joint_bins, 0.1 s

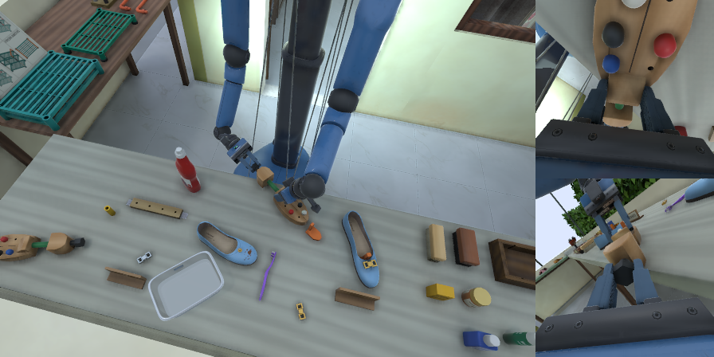R joints 4 -5 43 112 -74 57, 365 -34 28, 51 86 1, 80 -47 -37, 27. L joints -2 12 73 24 -98 -118, 453 115 53, -23 -39 -89, 86 -51 1, 48. Torso joints 842. Base. Camera 941 181 980, -49 -13 -86, -34 94 5

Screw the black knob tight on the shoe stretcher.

128 127 130 128 128 169 0 128 128 128 128 128 128 103 128 128 128 128
